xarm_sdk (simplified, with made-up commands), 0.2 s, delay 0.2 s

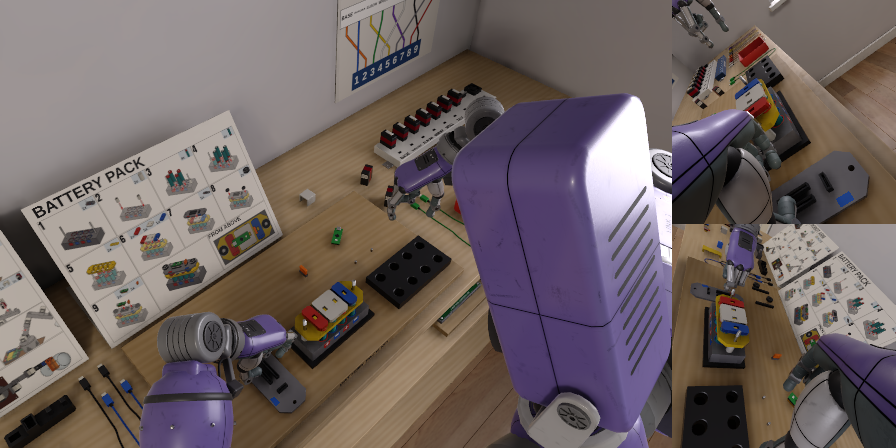R 484 -269 177, 0 1 -100, 59 81 0, 39, tips 15 10 124, 15 84 125, 6 43 74, -10 40 66. L 479 100 65, 0 0 -100, 0 100 0, 19, tips 16 -23 106, 17 -71 107, 6 -44 74, -10 -40 66. Base. Camera 108 333 889, 47 -49 -73, -70 -71 3
right.set_servo_cartesian([484.4, -269.2, 177.3, 179.8, -0.2, 143.7])
right.set_gripper_position(342)
right.move_thumb(15.1, 9.9, 124.2)
right.move_index(14.7, 83.7, 125.3)
right.move_middle(6.2, 43.5, 74.3)
right.move_ring(-9.9, 40.4, 65.7)
left.set_servo_cartesian([479.3, 100.0, 65.5, -179.9, 0.2, 179.9])
left.set_gripper_position(170)
left.move_thumb(16.4, -23.2, 106.1)
left.move_index(16.7, -71.3, 107.2)
left.move_middle(5.6, -43.5, 74.3)
left.move_ring(-10.1, -40.4, 66.2)
base.move(0.0, 0.0, 0.0)

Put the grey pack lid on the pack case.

right.set_servo_cartesian([484.7, -303.3, 183.7, 180.1, 0.0, 152.0])
right.set_gripper_position(346)
right.move_thumb(15.1, 10.0, 124.3)
right.move_index(14.7, 84.0, 125.3)
right.move_middle(6.2, 43.6, 73.6)
right.move_ring(-9.8, 40.4, 65.8)
left.set_servo_cartesian([479.2, 100.4, 65.6, -179.9, 0.2, 179.9])
left.set_gripper_position(142)
left.move_thumb(16.4, -23.9, 106.1)
left.move_index(16.8, -69.6, 107.3)
left.move_middle(6.8, -43.5, 74.3)
left.move_ring(-10.1, -40.4, 66.5)
